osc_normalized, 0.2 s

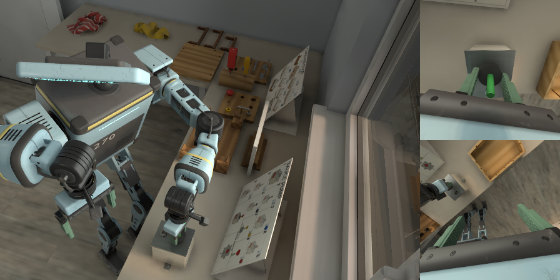R 450 -309 455, 0 0 -100, 0 -100 0, 110. L 515 -72 136, 0 0 -100, 23 -97 0, 46. Base. Camera 935 -489 1234, -42 54 -72, 74 67 7

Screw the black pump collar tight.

[0.000, 0.000, 0.000, 0.000, 0.000, 0.000, -1.00, 0.001, 0.000, -0.002, 0.000, 0.000, -0.706, 0.34, 0.000, 0.000, 0.000]
